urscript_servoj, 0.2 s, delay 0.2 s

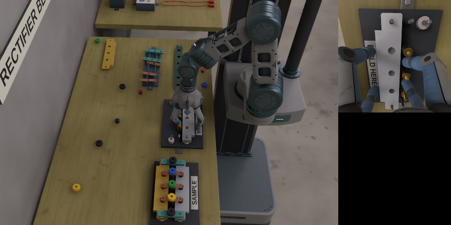R joints 3 97 5 137 0 38 34, 182 -269 43, 0 0 -100, -69 -72 0, 81, tips 0 -64 157, 35 0 158, 0 35 157, -65 0 157. Torso joints 587. Base. Camera 1127 -303 1122, -67 -2 -75, -4 100 1
servoj([0.0448, 1.6962, 0.0894, 2.3844, -0.0044, 0.6649, 0.5962])
rq_move(127)
set_thumb([0.000, -0.064, 0.157])
set_index([0.035, 0.000, 0.158])
set_middle([0.000, 0.035, 0.157])
set_ring([-0.065, 0.000, 0.157])
set_torso([0.587])
set_base([0.000, 0.000, 0.0000])

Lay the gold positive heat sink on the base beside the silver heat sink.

servoj([0.0451, 1.6975, 0.0201, 2.3575, -0.0049, 0.7610, 0.5953])
rq_move(128)
set_thumb([0.000, -0.065, 0.157])
set_index([0.034, 0.000, 0.158])
set_middle([0.000, 0.035, 0.158])
set_ring([-0.065, 0.000, 0.158])
set_base([0.000, 0.000, -0.0005])
